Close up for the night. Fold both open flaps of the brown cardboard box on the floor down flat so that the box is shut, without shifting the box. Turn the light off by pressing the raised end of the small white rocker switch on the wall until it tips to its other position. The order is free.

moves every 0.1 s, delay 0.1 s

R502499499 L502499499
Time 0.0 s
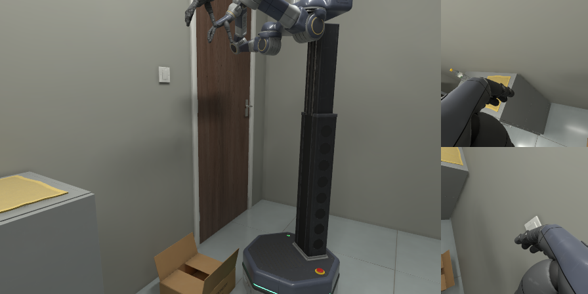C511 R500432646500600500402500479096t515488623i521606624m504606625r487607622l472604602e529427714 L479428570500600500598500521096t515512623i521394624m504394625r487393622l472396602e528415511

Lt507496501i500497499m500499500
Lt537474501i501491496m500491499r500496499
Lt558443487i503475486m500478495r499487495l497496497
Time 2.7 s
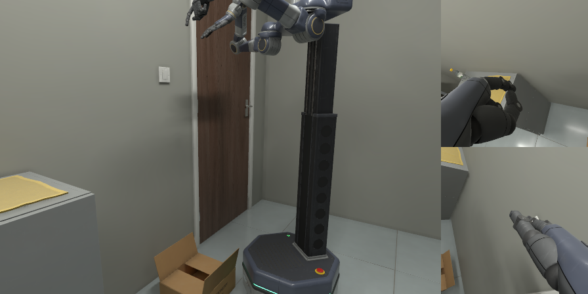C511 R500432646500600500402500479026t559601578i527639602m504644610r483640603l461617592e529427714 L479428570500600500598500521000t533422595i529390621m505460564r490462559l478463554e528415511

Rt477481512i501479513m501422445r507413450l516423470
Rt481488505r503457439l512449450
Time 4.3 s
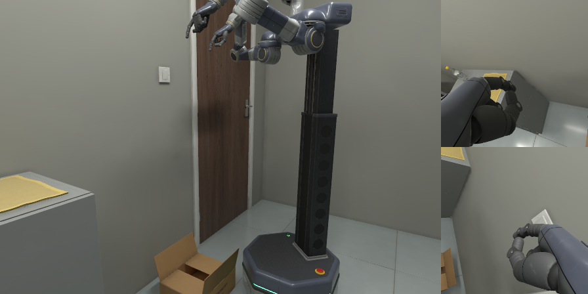C511 R500448646500600500402500479000t533578594i529610621m505540564r490538559l478537554e529444715 L479444570500600500598500521000t533422595i529390621m505460564r490462559l478463554e528431510

R501521499e499522500 L501521499e500522500
R501519499e499521499 L501520499e500521500
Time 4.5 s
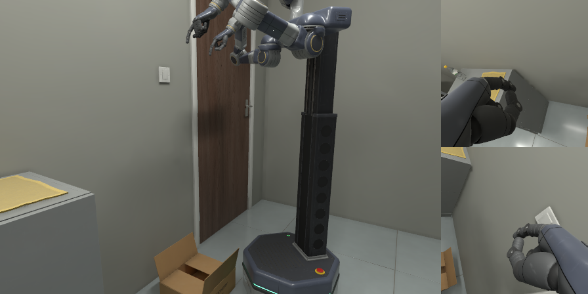C511 R500453646500600500402500479000t533578594i529610621m505540564r490538559l478537554e529448715 L479449570500600500598500521000t533422595i529390621m505460564r490462559l478463554e528436510

R502520499e499521500 L502521499e500522500
R502521500e500522500 L502521499e499522500
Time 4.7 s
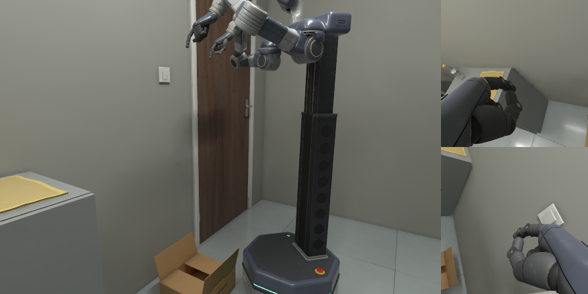C511 R500457646500600500402500479000t533578594i529610621m505540564r490538559l478537554e529453715 L479453570500600500598500521000t533422595i529390621m505460564r490462559l478463554e528441510

R502518500e500519500 L502518499e499519501
R501516499e499517499 L501516500e500518501
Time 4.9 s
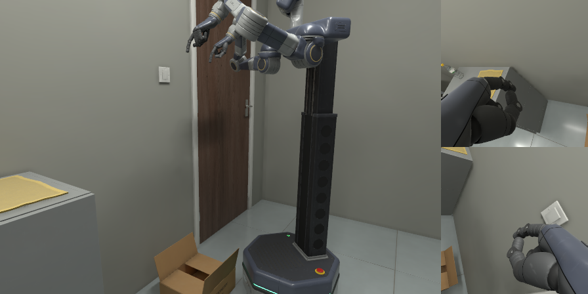C511 R500462646500600500402500479000t533578594i529610621m505540564r490538559l478537554e529457715 L479458570500600500598500521000t533422595i529390621m505460564r490462559l478463554e528445510

R501518499e499519499 L501518500e500520501
R502521499e499522500 L502521499e500522500
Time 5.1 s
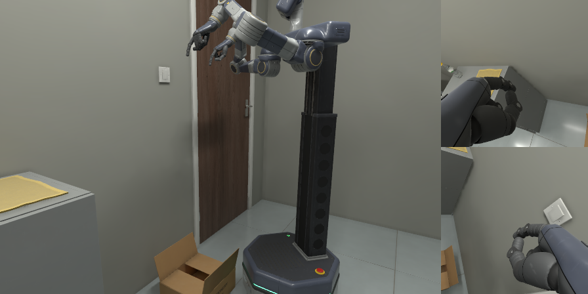C511 R500466646500600500402500479000t533578594i529610621m505540564r490538559l478537554e529462715 L479462570500600500598500521000t533422595i529390621m505460564r490462559l478463554e528449510

R502520499e499521500 L502521499e500522500
R502521499e499522500 L501521499e500522500
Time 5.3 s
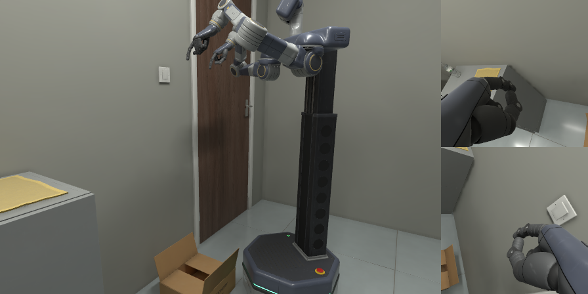C511 R500471646500600500402500479000t533578594i529610621m505540564r490538559l478537554e529466715 L479467570500600500598500521000t533422595i529390621m505460564r490462559l478463554e528454510

R501522499e499523500 L501522499e500523500
R501521500e499522500 L502521499e500522500
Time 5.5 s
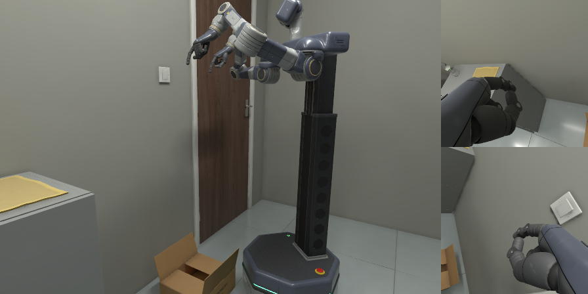C511 R500475646500600500402500479000t533578594i529610621m505540564r490538559l478537554e529471715 L479471570500600500598500521000t533422595i529390621m505460564r490462559l478463554e528459510

R501519500e500520500 L502519499e500521500
R502520499e500521500 L502520499e500521500
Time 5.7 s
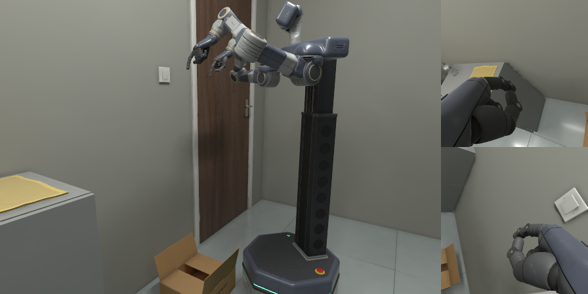C511 R500480646500600500402500479000t533578594i529610621m505540564r490538559l478537554e529476715 L479476570500600500598500521000t533422595i529390621m505460564r490462559l478463554e528464510

R502521499e499521499 L502521500e500522500
R502521499e499522500 L501522500e500522500
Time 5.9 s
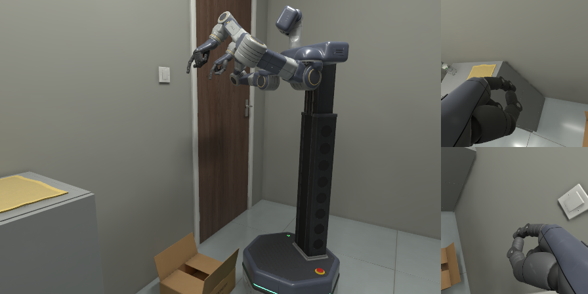C511 R500485646500600500402500479000t533578594i529610621m505540564r490538559l478537554e529481715 L479481570500600500598500521000t533422595i529390621m505460564r490462559l478463554e528468510

R501520499e499521500 L501520499e500522500
R501521499e499522500 L501521499e500522500
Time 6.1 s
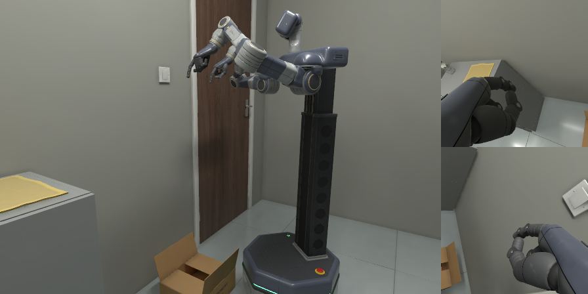C511 R500488646500600500402500479000t533578594i529610621m505540564r490538559l478537554e529483715 L479484570500600500598500521000t533422595i529390621m505460564r490462559l478463554e528471510

R502522500e499523500 L502522499e500523500
R502522500e500523500 L502522499e500523500
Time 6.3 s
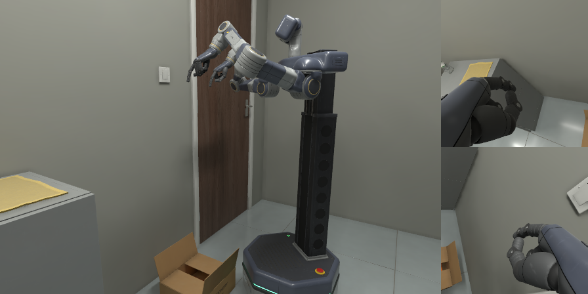C511 R500494646500600500402500479000t533578594i529610621m505540564r490538559l478537554e529490715 L479490570500600500598500521000t533422595i529390621m505460564r490462559l478463554e528478510

R501521499e500522500 L501521499e500523500
R501521499e499521499 L501521500e500522500
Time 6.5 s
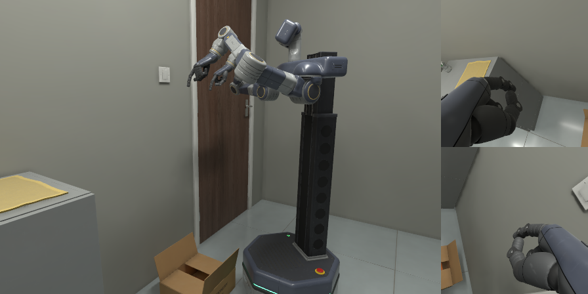C511 R500499646500600500402500479000t533578594i529610621m505540564r490538559l478537554e530495715 L479495570500600500598500521000t533422595i529390621m505460564r490462559l478463554e528483510

R501521499e499522499 L501521500e500522500
R502522499e499523500 L502522499e500523500
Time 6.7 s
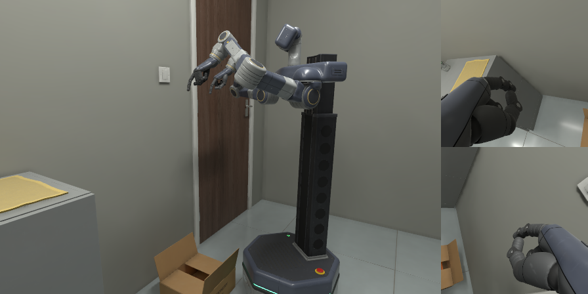C511 R500504646500600500402500479000t533578594i529610621m505540564r490538559l478537554e529500715 L479500570500600500598500521000t533422595i529390621m505460564r490462559l478463554e528488510

R502521499e499522500 L502521499e500523500
R501520500e499522500 L501521499e500522500
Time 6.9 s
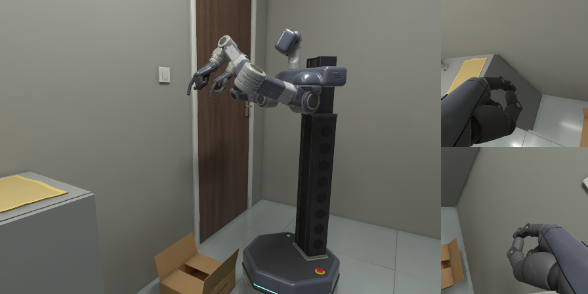C511 R500509646500600500402500479000t533578594i529610621m505540564r490538559l478537554e529505715 L479505570500600500598500521000t533422595i529390621m505460564r490462559l478463554e528493510

R501520500e500521500 L501520500e500522500
R501522499e500522500 L501521500e500523500
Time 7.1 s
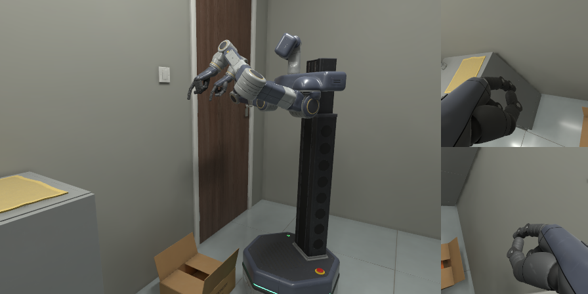C511 R500513646500600500402500479000t533578594i529610621m505540564r490538559l478537554e529509715 L479510570500600500598500521000t533422595i529390621m505460564r490462559l478463554e528497510

R502523499e499523500 L502522499e500523500
R502521499e499522500 L502522499e500522500
